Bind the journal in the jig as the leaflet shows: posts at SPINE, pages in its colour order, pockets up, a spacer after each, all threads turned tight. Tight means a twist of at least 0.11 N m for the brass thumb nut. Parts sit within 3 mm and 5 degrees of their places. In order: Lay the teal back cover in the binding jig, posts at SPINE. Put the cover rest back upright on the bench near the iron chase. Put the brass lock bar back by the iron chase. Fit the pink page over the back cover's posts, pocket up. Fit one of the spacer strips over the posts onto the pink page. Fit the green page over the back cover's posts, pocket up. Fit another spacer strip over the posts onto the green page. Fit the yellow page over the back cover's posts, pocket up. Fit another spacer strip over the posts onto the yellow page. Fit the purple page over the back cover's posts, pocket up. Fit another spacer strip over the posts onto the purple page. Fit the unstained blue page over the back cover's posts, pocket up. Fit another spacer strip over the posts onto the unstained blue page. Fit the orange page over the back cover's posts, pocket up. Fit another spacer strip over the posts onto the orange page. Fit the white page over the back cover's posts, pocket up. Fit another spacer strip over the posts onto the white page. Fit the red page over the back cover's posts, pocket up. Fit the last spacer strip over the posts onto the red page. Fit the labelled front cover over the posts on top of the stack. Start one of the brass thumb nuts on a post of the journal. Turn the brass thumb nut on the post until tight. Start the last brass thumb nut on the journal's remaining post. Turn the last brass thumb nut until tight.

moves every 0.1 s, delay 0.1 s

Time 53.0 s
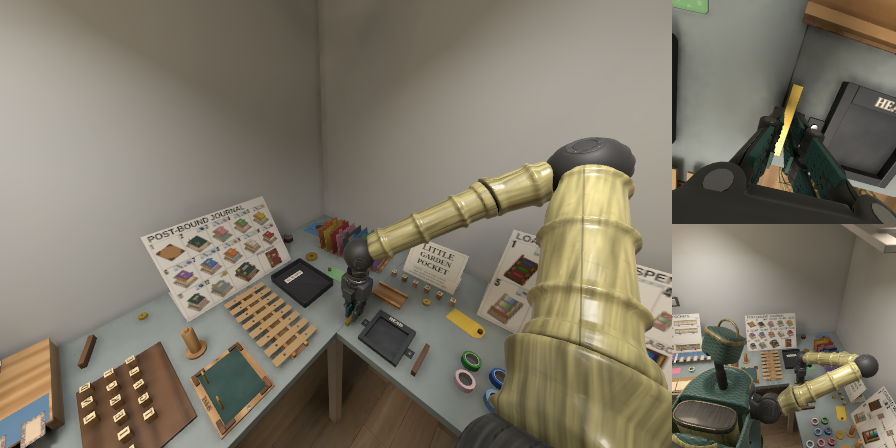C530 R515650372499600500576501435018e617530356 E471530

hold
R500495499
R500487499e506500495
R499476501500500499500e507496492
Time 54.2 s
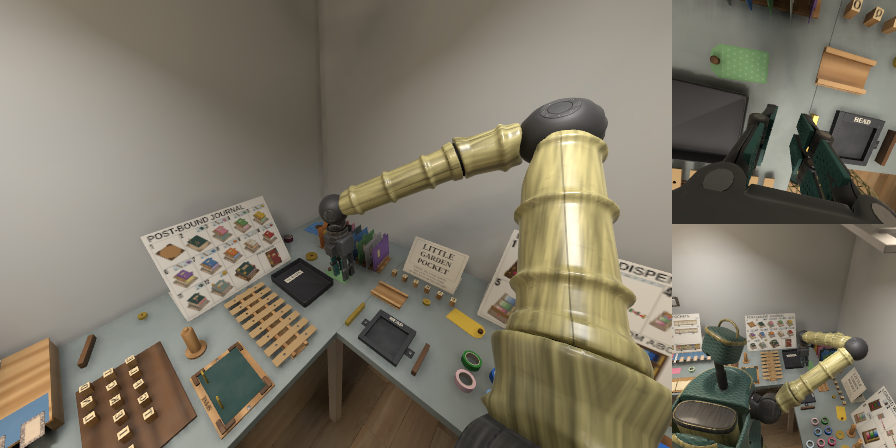C530 R504625401519598500570487430028e590513362 E471530

R487484564500502494500e458501516
R491483564500501495500e463505516
R495482564499500497500e469509515
R499481565499498499500e475512514
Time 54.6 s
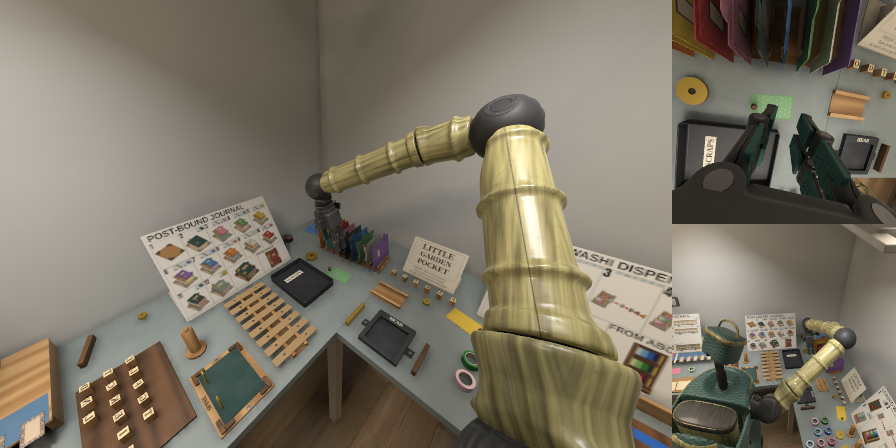C530 R499619425526597497566480428028e577514367 E471530

R505481563498496502500e481516514
R512481561497495504500e489519513
R519483560496493507500e496523513
R523493549496493508500e502525512
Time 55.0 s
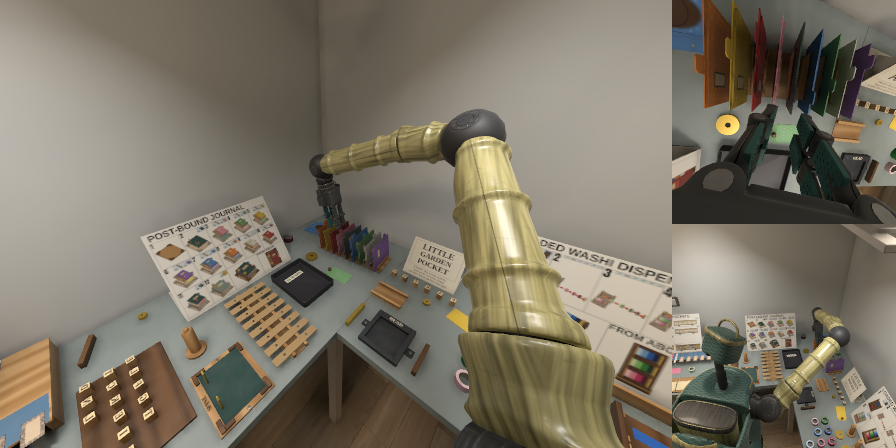C530 R501610455523597493571478433028e567524375 E471530

R523508532497494507500
R518517516498495505500
R511519505
R504514500
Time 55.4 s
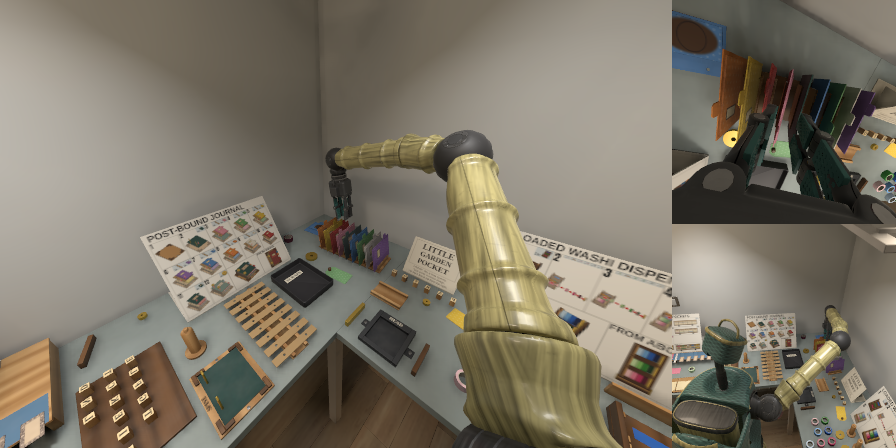C530 R509613467514598489578482441028e569531377 E471530

R501507498
hold
hold
hold
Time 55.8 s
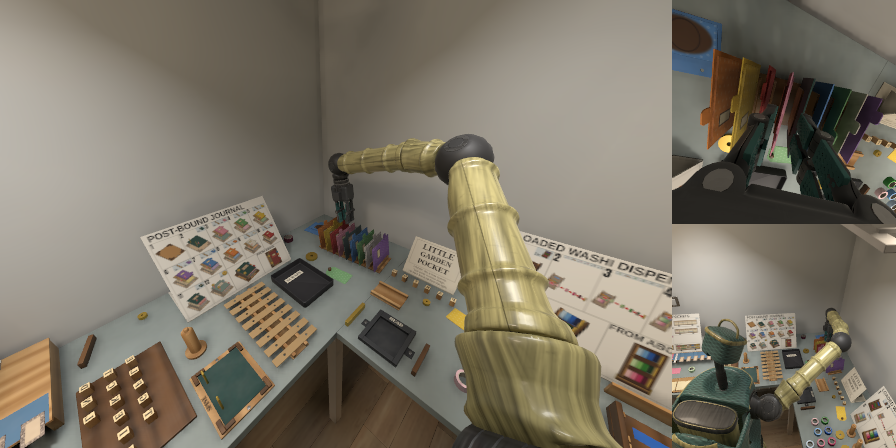C530 R510616467514598489578482441028e570532378 E471530

hold
hold
R499499499
R498499499
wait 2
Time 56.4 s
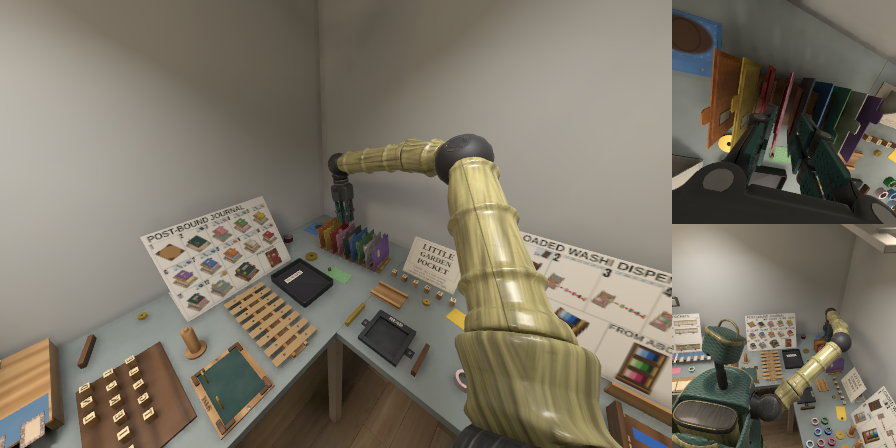C530 R509616467514598489578482440028e570532378 E471530

hold
R500505499500499500488
R499513497500498500500
R500522496499498499500
R501527496499498499500
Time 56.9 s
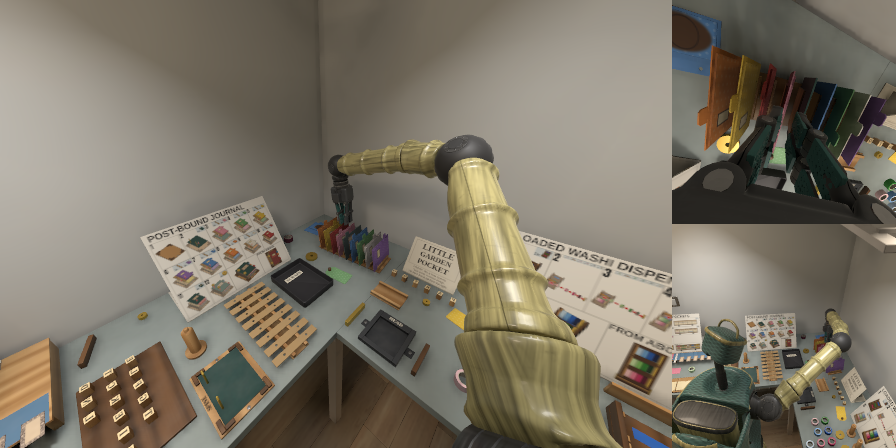C530 R509620466514598489579482442016e570533378 E471530

R501523497
R501516497e505509502
R501508498e505506501
hold
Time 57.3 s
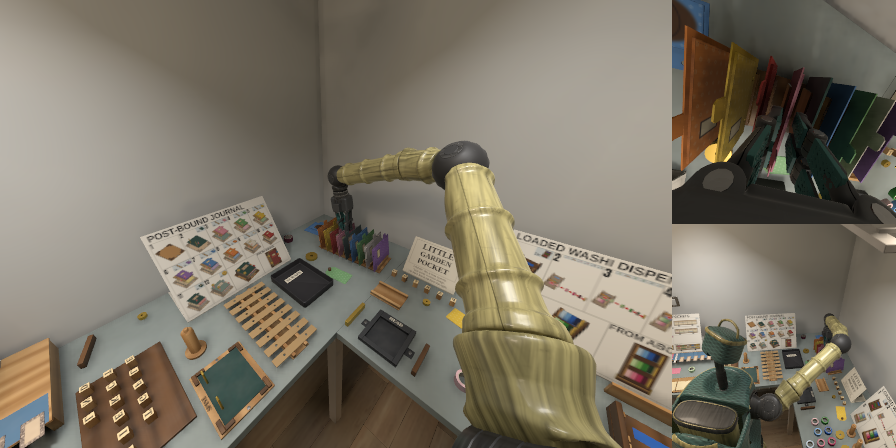C530 R510629465515598489580481443016e571537380 E471530

hold
hold
R499499499500500500483
hold
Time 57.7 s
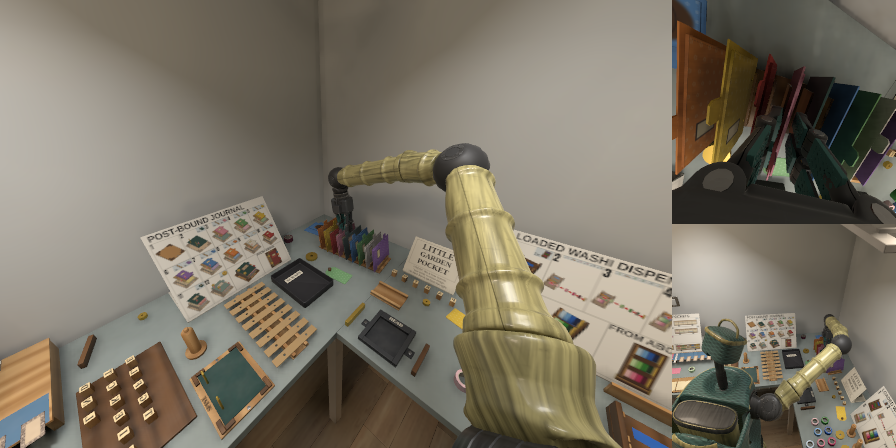C530 R510629465515598489580481443016e571537380 E471530

hold
hold
hold
R500499500
hold
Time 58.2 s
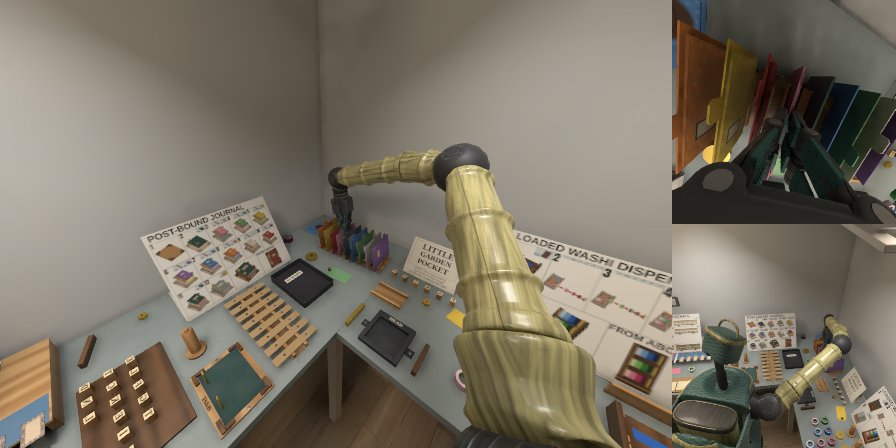C530 R510629465515598489580481443004e571537380 E471530

hold
hold
R498491500
R496479501
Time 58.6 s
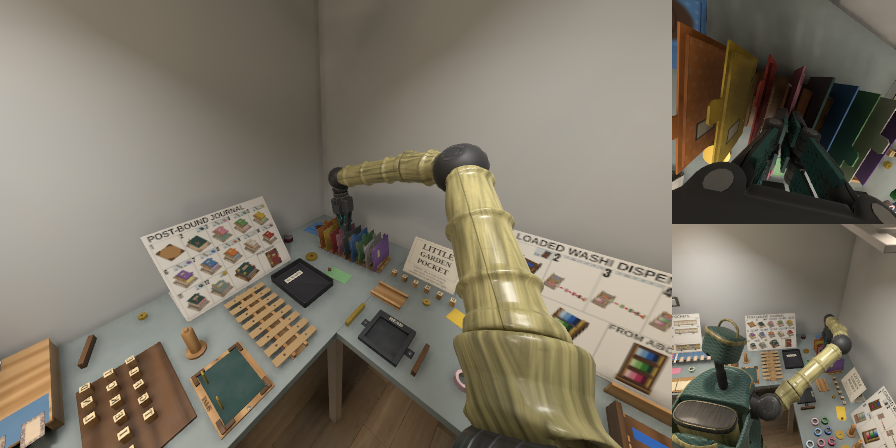C530 R510628465515598489580481443004e570536379 E471530

R494462503
R492448505
R490441506e489482494
R489441504500501500500e488483495
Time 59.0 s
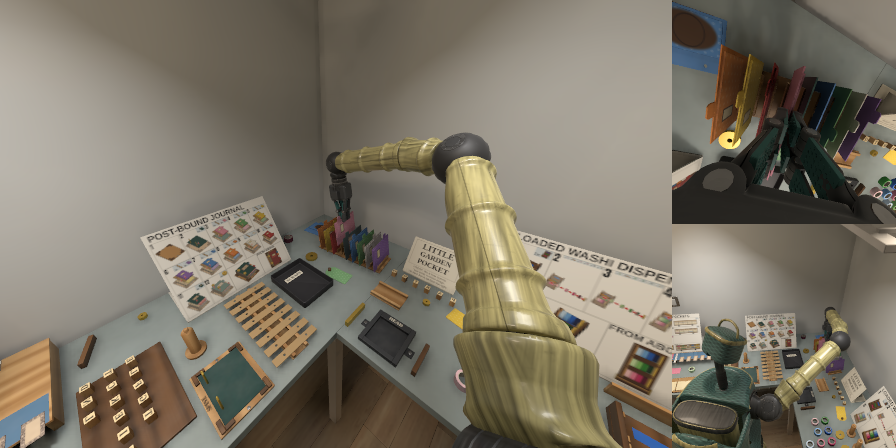C530 R507608467515598489580482443004e567529377 E471530

R488452496500507499500e489483494
R483466483500514499500
R475481465501521499500
R469492449502526499500
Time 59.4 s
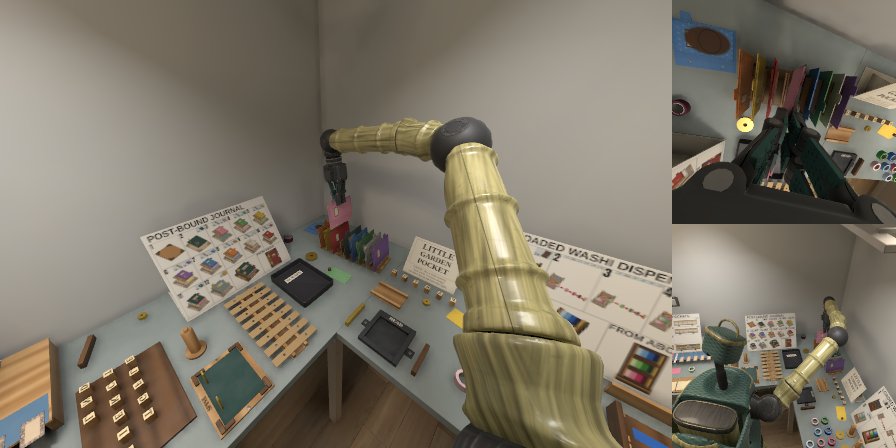C530 R499593460513598487568481429004e565520373 E471530

R468500441502527501500e516476483
R468505438501526503500e518480484
R469509437499524505500e518484486
R469511437497523506500e516487487
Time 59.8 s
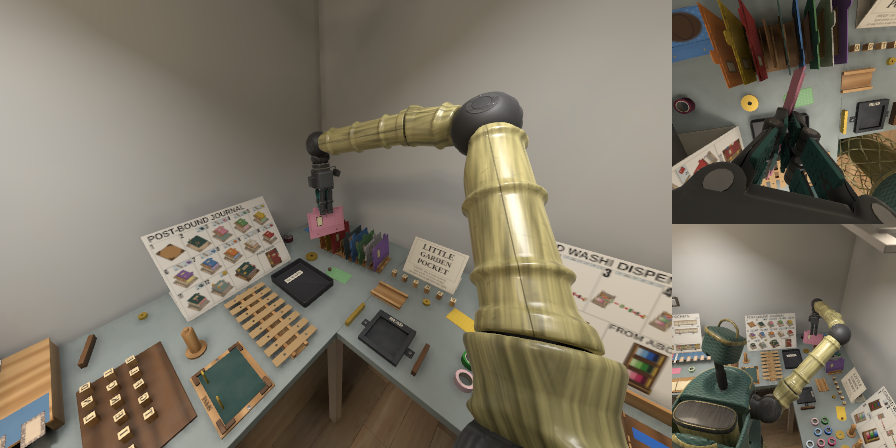C530 R486595435506599487536485408004e572511366 E471530

R468511436495522507500e515490489
R469511436494520508500e515493491
R470511436492518509500e515497493
R471512436490517509500e515501496
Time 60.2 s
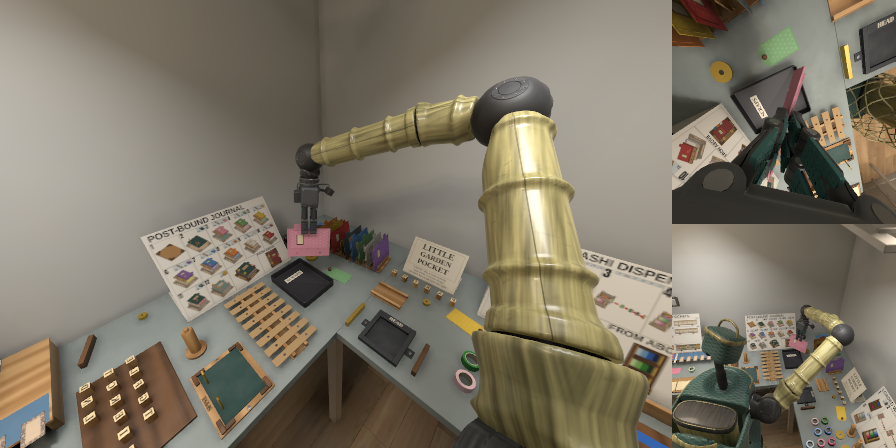C530 R473600408491598480509481402004e577506362 E471530

R471511436487516510500
R471511436485515511500
R472512435482515511500
R473511436479514511500
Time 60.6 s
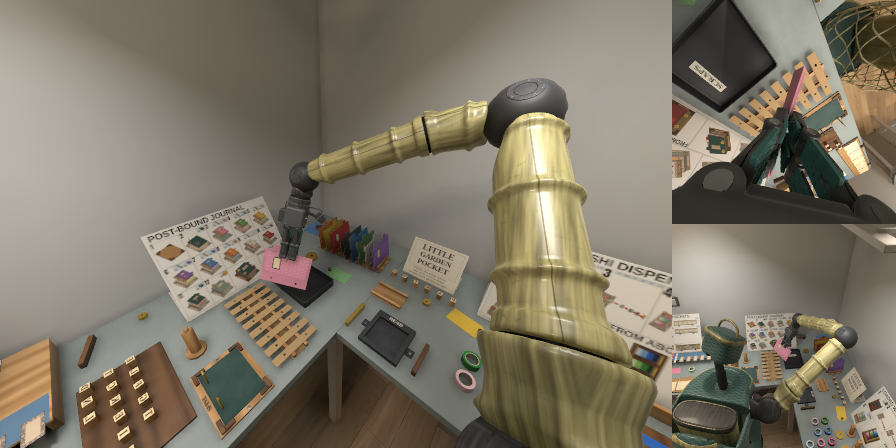C530 R461605380472589465491461408004e582509362 E471530

R472512435475513511500e513532516
R473514436472512510500e512542521
R475516436468512509500e507548524
R476519438464512509500e498545524
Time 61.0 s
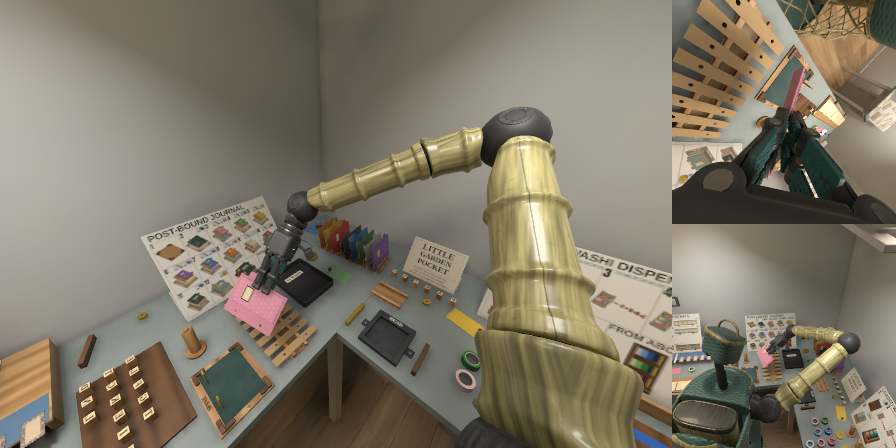C530 R449610352453566441482428433004e585523369 E471530

R480526448463512507500e490543524
R485533462467512504500e488546523
R492532479479508502500e493540518
R498524493491504501500e497528511
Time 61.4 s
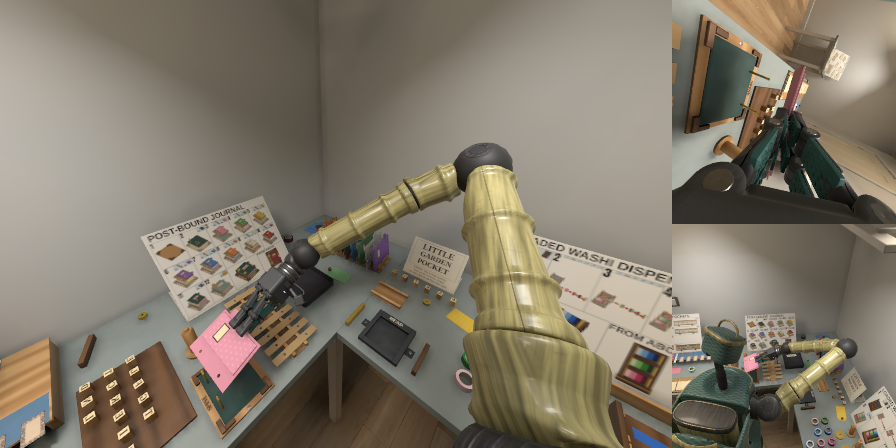C530 R443622335440533427480406474004e580540378 E471530

R500513498e500513505
R500505499500501500500e500504501
Re499498499
R499500500
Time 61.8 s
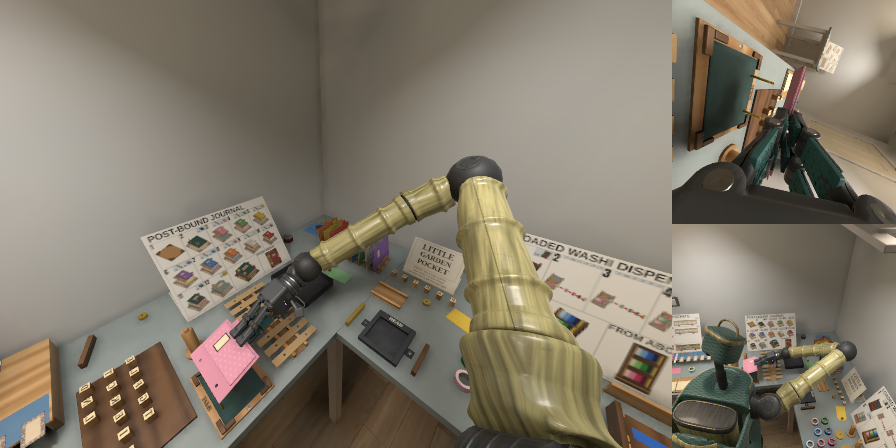C530 R443626335438531428480405476004e580543379 E471530

R499500500
R500500500
hold
R501500500
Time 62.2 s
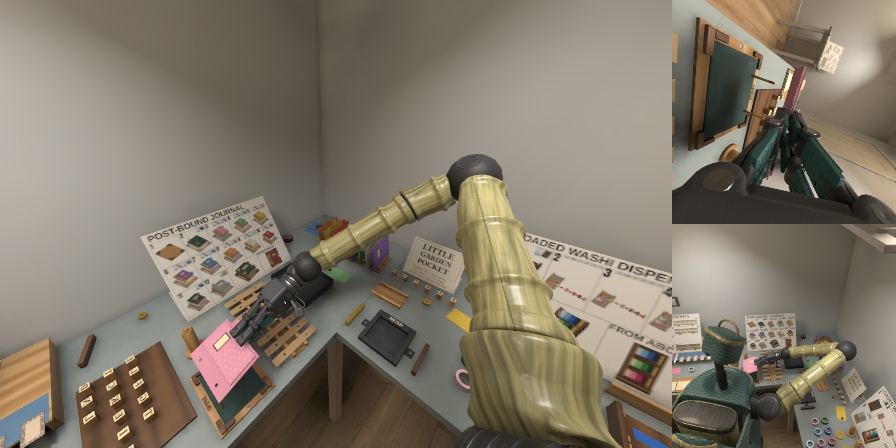C530 R443625335438531428480405476004e580543379 E471530

R501500500
hold
hold
hold
R497507497499500500500
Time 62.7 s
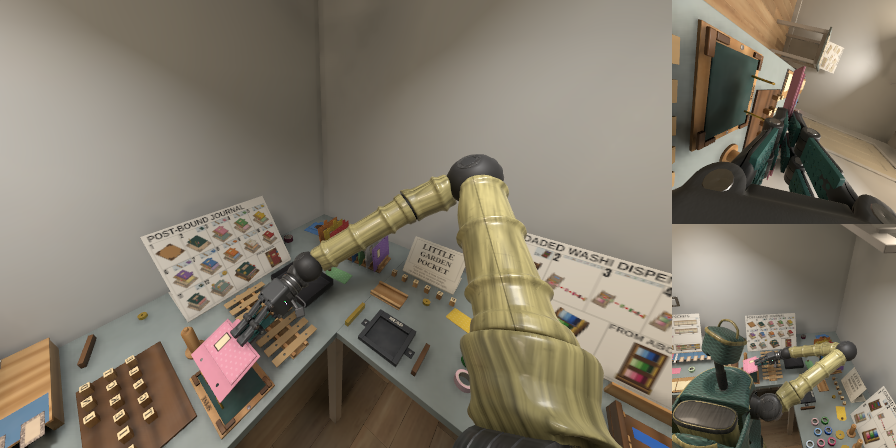C530 R443626335438531428480405476004e580543379 E471530

R495514495
R496518496499500500500
R498518498
R499516498
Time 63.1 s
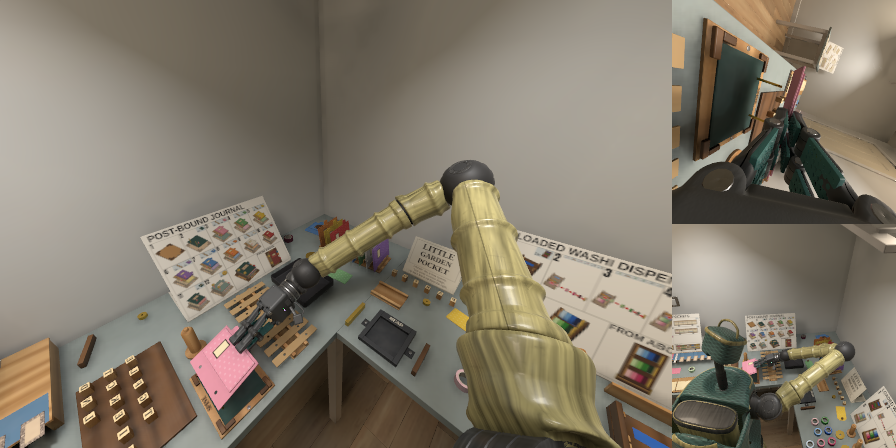C530 R442632333438530427480405478004e577548382 E471530

R499515499
R499520499
R500525500
R500525500
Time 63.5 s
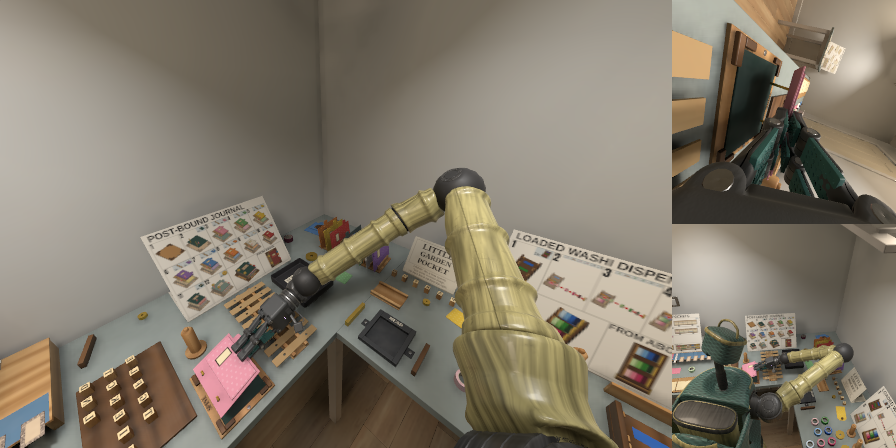C530 R441641333439530427480405477004e575554384 E471530

R500519500
R500510499
R500503499
hold
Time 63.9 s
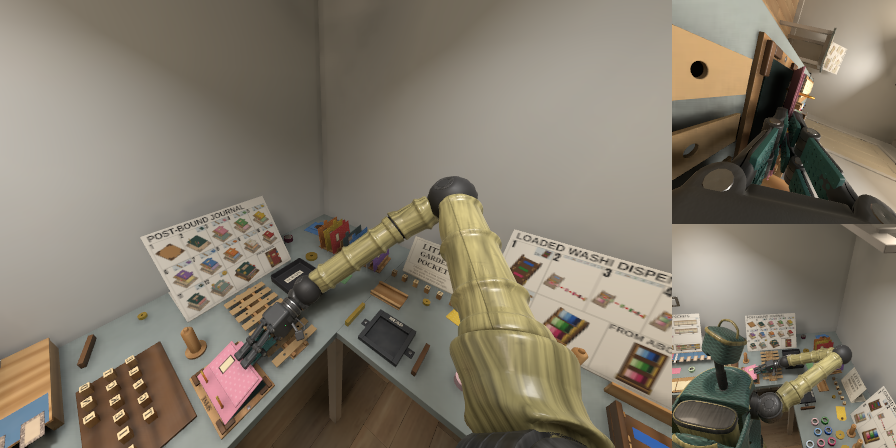C530 R441647333438530427480405477004e573557385 E471530

hold
hold
hold
R499500500
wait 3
R500499499500500500512
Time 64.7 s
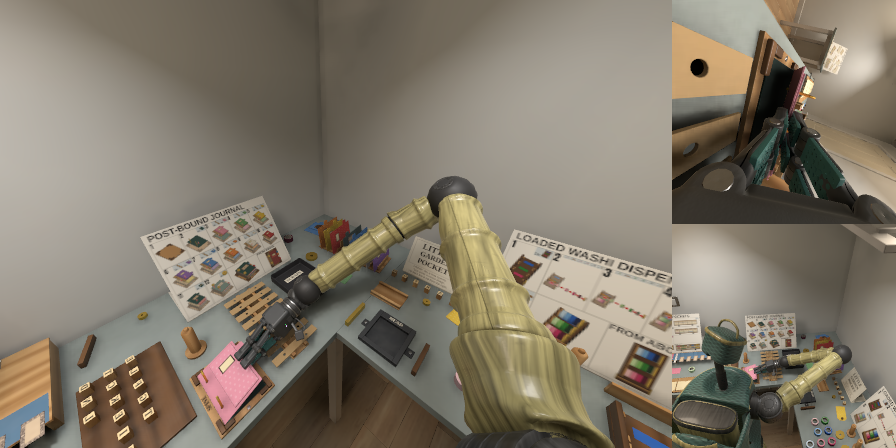C530 R441647333438530427480405477004e573557385 E471530

hold
hold
hold
R502500503
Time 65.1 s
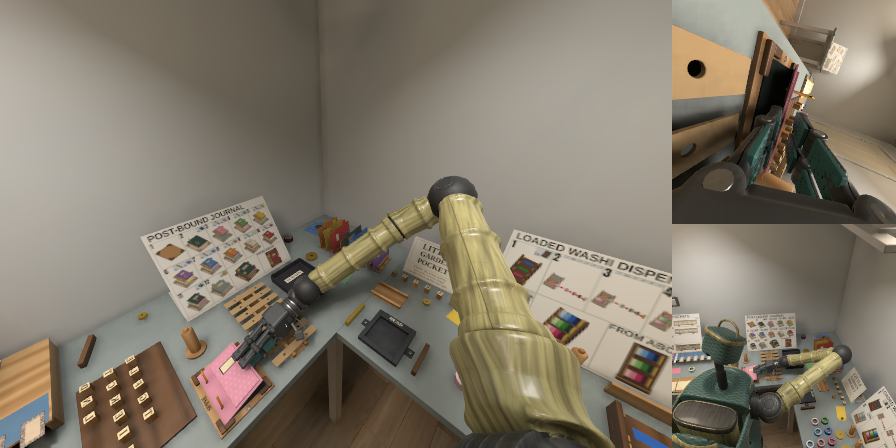C530 R441646333438530427480405477018e573557385 E471530

R507500509
R512500514
R516499517500498500500
R516495515499492498500
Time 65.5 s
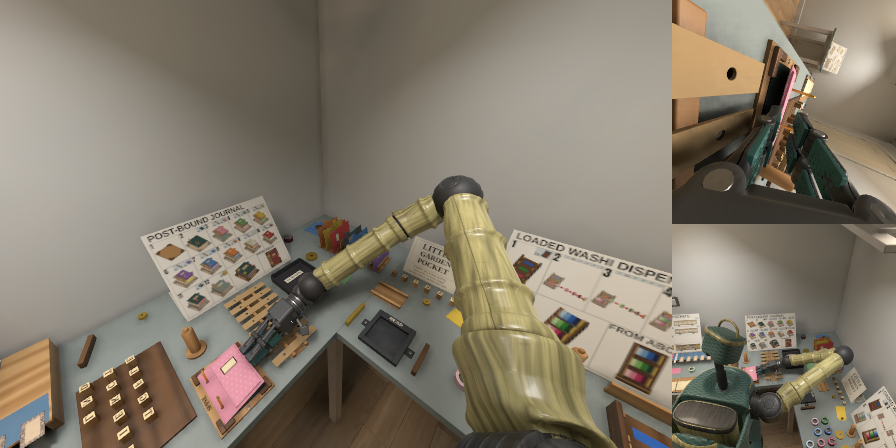C530 R446646338439530427480405477018e577556384 E471530

R515487509496482495500
R514479503493472493500
R516472501489466493500
R519467500487461495500
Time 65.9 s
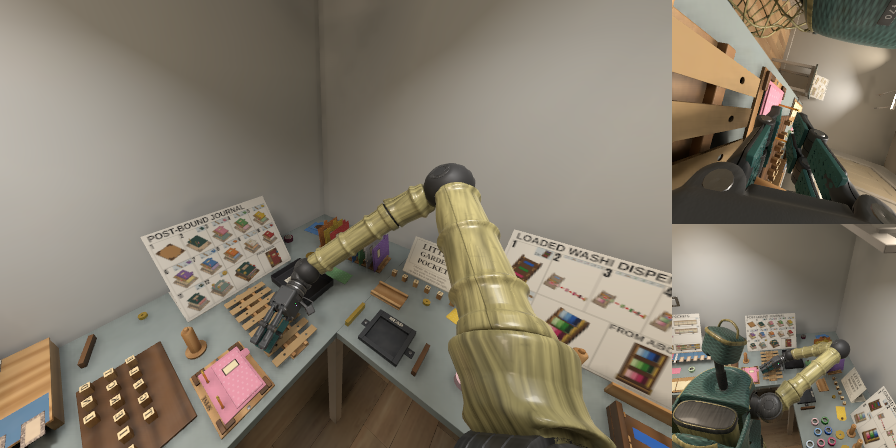C530 R452640341464527411480404479018e569549384 E471530

R522462500486457498500
R524460501488456504500
R525459501491456512500
R524462502497460521500
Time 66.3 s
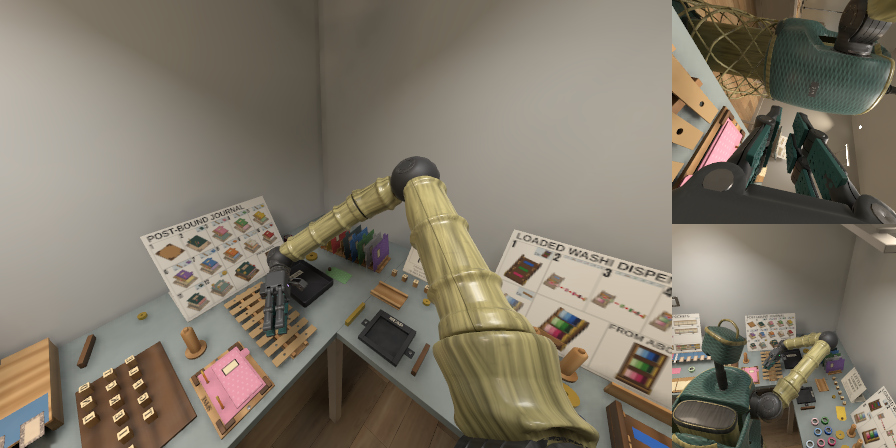C530 R464621342529511405497401488018e545544385 E471530

R520471503507469529500e508486496
R516481504515479533500
R511491504520488531500
R506500504524495528500
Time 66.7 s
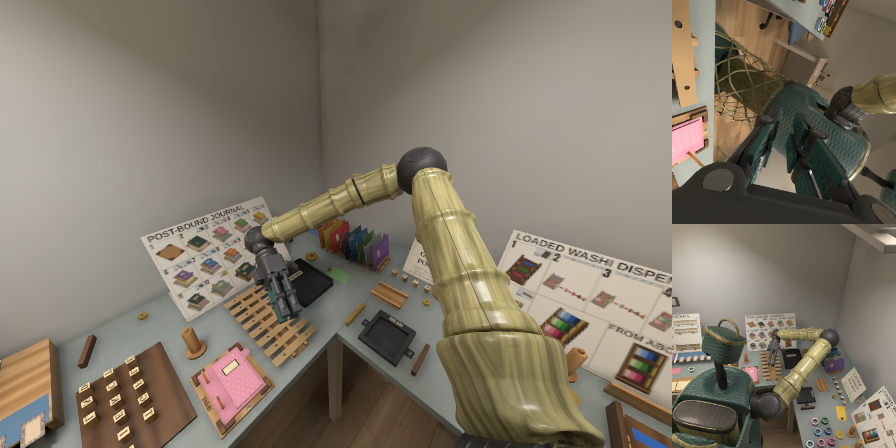C530 R471613344546546424545414476018e554537382 E471530

R502507504528499527500
R502512505533501526500e550480483
R502517506537502525500
R500523506538502523500
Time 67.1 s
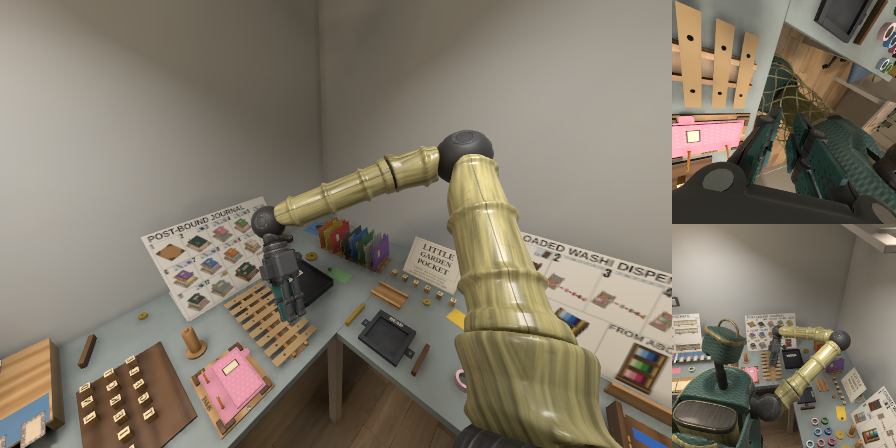C530 R472619346520588457571457444018e574527375 E471530

R498528504535501518500e520480484
R497531503531500514500e505484490
R498527501519500508500e496492497
R500521500508499503500
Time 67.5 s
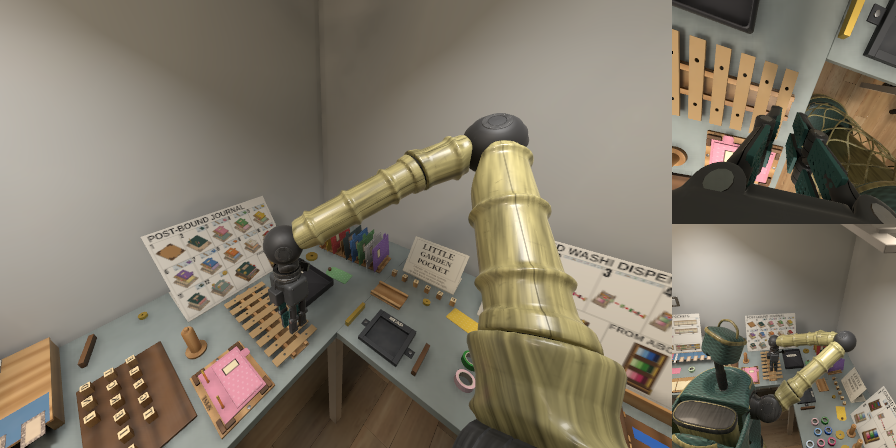C530 R472631348501600498576498435018e578521371 E471530

R500513500
hold
hold
hold
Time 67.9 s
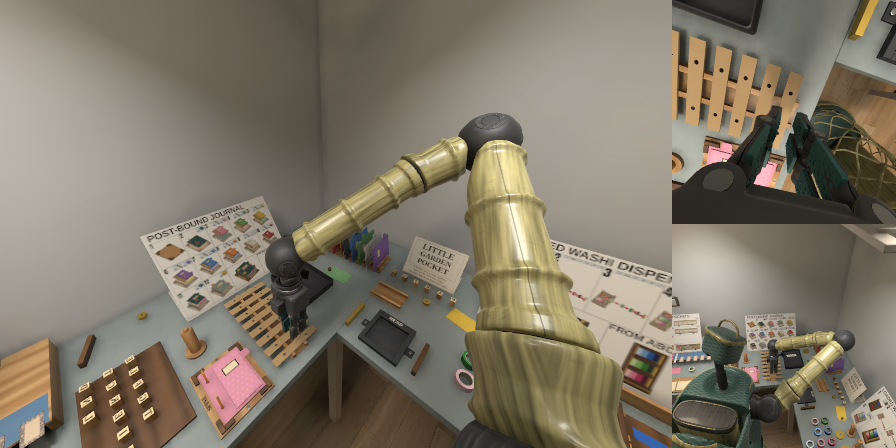C530 R472634348500600500576500435018e576521371 E471530

R499507499500500500511
R499514499
R499521498500501500500
R500525498e490512509
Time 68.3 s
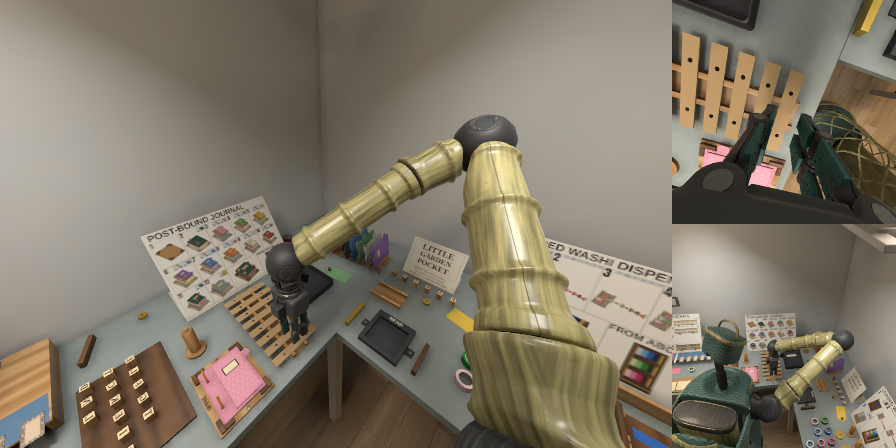C530 R471639347500600500576500435029e573523373 E471530

R500526498e490514510
R500524499e490511508
R499518499e492508505
R499512499
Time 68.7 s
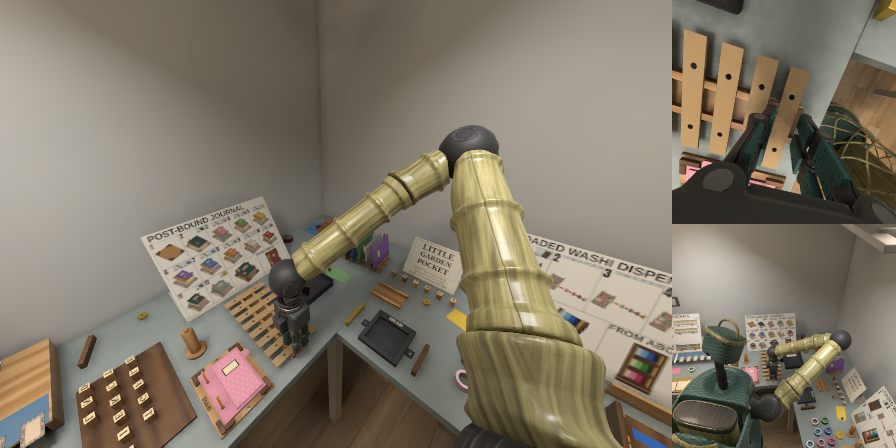C530 R471650347500600500576500435029e569528376 E471530

R500506499
hold
hold
R500504499500500500490
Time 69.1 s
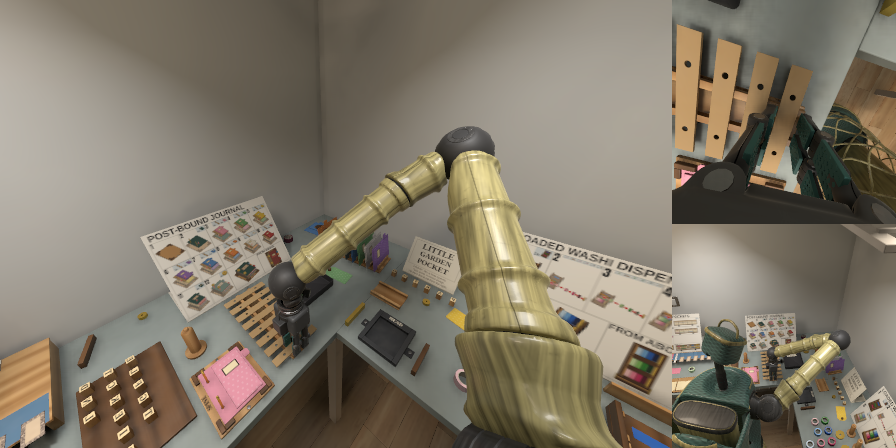C530 R471650347500600500576500435029e568528377 E471530

hold
hold
hold
hold
R499504501500500501494
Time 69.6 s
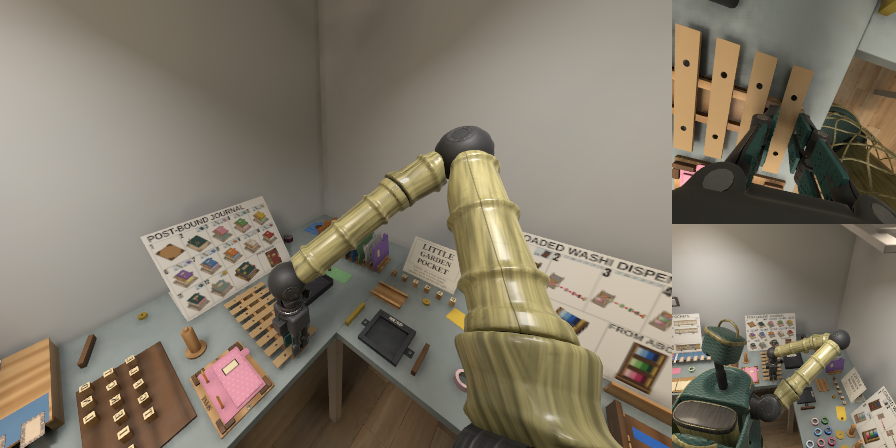C530 R471650347501600500576500435023e568527377 E471530

hold
hold
R499497501
R498488500500499501500
R494475494499493497500e496487495
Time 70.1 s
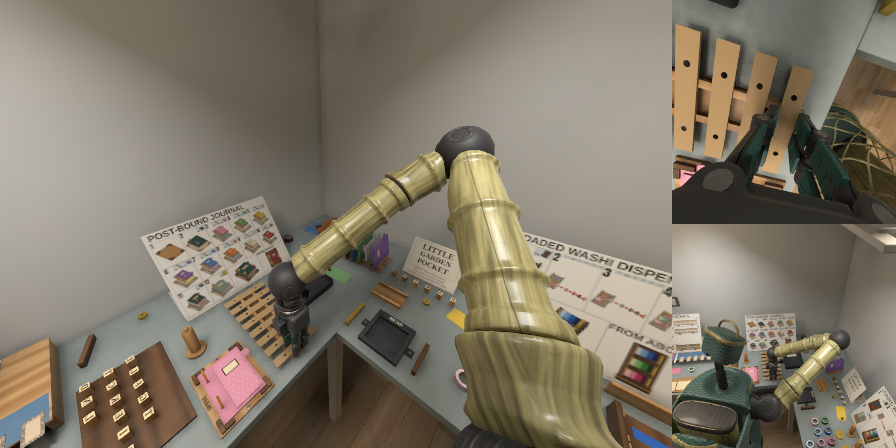C530 R471649347500600500576500435023e569526375 E471530

R488466487497485492500e482483496
R474464479494475488500e458482498
R463467471492467486500e438486500
R456471467491462489500e434494502
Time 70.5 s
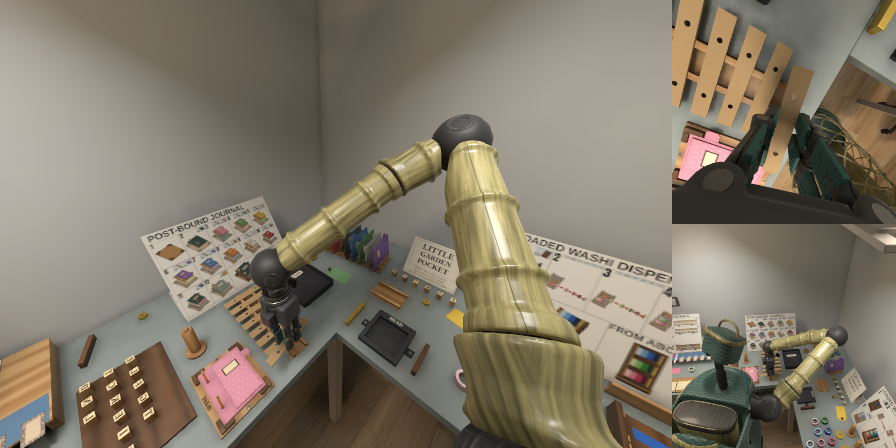C530 R464635340513599496590487458023e553519374 E471530

R454475467490459495500
R458479472491458502500
R461484477493458507500e471510503
R464490481496459511500e482515506
